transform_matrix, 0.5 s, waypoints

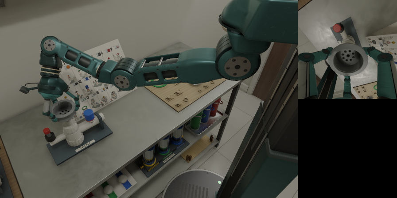R 659 84 213, -1 2 -100, 0 -100 -2, 80, tips 0 -48 151, 41 23 152, -43 25 152. Base. Camera 171 529 783, 21 -70 -68, -96 -27 -2
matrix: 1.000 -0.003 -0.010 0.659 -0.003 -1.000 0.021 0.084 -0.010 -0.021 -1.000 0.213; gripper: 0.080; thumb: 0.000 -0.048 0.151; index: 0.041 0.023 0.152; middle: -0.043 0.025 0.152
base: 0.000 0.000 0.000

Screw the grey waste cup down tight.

matrix: 1.000 -0.003 -0.009 0.657 -0.003 -1.000 0.021 0.084 -0.009 -0.021 -1.000 0.215; gripper: 0.064; thumb: 0.000 -0.017 0.143; index: 0.006 0.003 0.138; middle: -0.007 0.002 0.139
